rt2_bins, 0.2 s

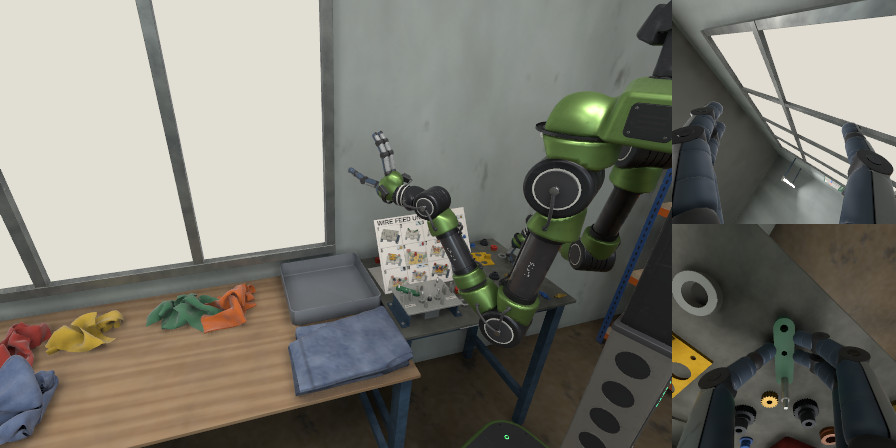R 431 -474 21, -3 -1 -100, -91 -41 3, 18, tips 0 -17 145, 12 18 146, -12 17 146. L 561 324 631, 77 16 62, 60 13 -79, 126, tips 0 75 145, 12 -74 147, -12 -74 147. Base. Camera -204 971 924, 73 -52 -45, -58 -81 -1

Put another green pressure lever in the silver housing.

0 131 148 147 128 128 130 250 128 128 128 128 128 128 128 128 128 128 128 128 128 128 128 0 128 128 128 128 128 128 128 128 128 128 128 128
